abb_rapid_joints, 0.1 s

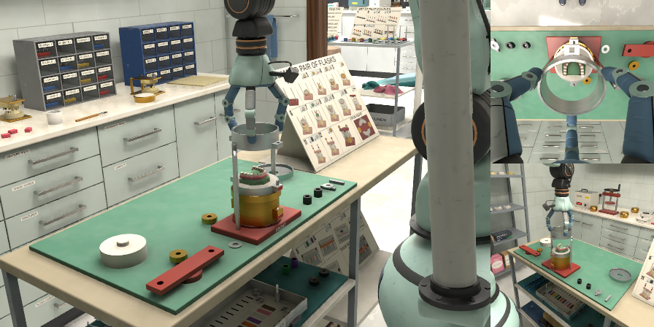R joints -1 1 118 -1 54 -58, 371 7 219, 1 -1 -100, 50 87 0, 89, tips 0 -54 147, 47 25 147, -45 25 146. Torso joints 290. Base. Camera -246 839 499, 58 -75 -32, -80 -60 -4
MoveAbsJ [-1.4,1.0,118.0,-0.8,53.8,-58.2], vmax, fine, tool0;
g_MoveTo 89.2;
Set_thumb [0.0,-53.7,146.6];
Set_index [46.6,25.5,146.8];
Set_middle [-44.7,24.7,146.3];
Set_torso [289.5];
Set_base [0.0,0.0,0.0];

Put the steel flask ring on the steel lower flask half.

MoveAbsJ [-1.5,4.5,121.6,-0.6,46.8,-58.6], vmax, fine, tool0;
g_MoveTo 74.3;
Set_thumb [0.0,-37.4,144.9];
Set_index [19.4,12.4,142.3];
Set_middle [-18.6,11.9,141.2];
